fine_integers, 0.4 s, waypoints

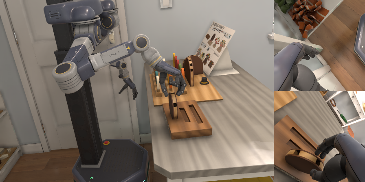R 449 -373 900, 2 -25 -97, 98 18 -2, 33, tips 15 23 124, 24 71 125, 6 71 125, -10 41 58, -22 41 53. L 92 359 563, -42 0 -91, -91 0 42, 96, tips 15 12 123, 21 -106 124, 4 -106 125, -13 -107 122, -28 -104 102. Base. Camera 469 -1275 1310, -17 90 -40, 99 13 -11
44931,-37286,90033,18896,22633,-2670,3279,1470,2333,12449,2353,7118,12537,641,7106,12536,-1045,4147,5793,-2185,4089,5264,9190,35926,56266,19823,-19810,-4388,9600,1505,1205,12306,2107,-10569,12422,400,-10623,12529,-1252,-10689,12155,-2812,-10438,10221,0,0,0

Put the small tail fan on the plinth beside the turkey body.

45777,-32502,95131,17222,23809,-2442,4000,1523,1915,12438,2350,7433,12528,636,7410,12532,-1050,4016,6366,-2130,3877,5827,9205,35949,56244,19821,-19808,-4390,9600,1505,1205,12306,2107,-10569,12422,400,-10623,12529,-1252,-10689,12155,-2812,-10438,10221,4,-23,-1
